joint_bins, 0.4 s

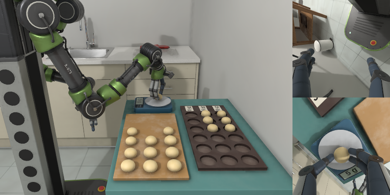R joints -28 16 111 17 -90 159, 502 41 919, -1 0 -100, -57 -82 1, 33, tips 0 -25 145, 12 25 146, -12 25 146. L joints -4 -52 126 0 -74 -71, 147 130 713, 16 -63 -76, -19 74 -65, 126, tips 0 75 145, 12 -74 147, -12 -74 147. Torso joints 577. Base. Camera 383 -1051 1351, 5 93 -38, 100 -6 -2

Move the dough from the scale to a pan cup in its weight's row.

168 137 121 151 115 99 34 128 129 128 128 127 128 128 127 128 128 128 128 128 128 128 255 128 128 128 128 128 128 128 128 128 128 128 128 128
